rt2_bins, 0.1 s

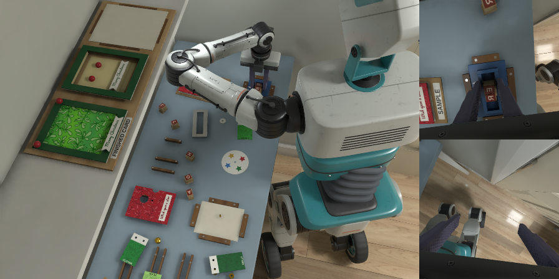R 293 -230 270, 0 0 -100, 0 -100 0, 128. L 394 186 33, 1 0 -100, -39 -92 0, 34. Base. Camera -575 452 1313, 52 -3 -86, -16 -99 -6

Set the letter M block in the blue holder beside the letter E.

0 128 128 128 128 128 128 0 128 128 135 128 128 128 108 128 128 128
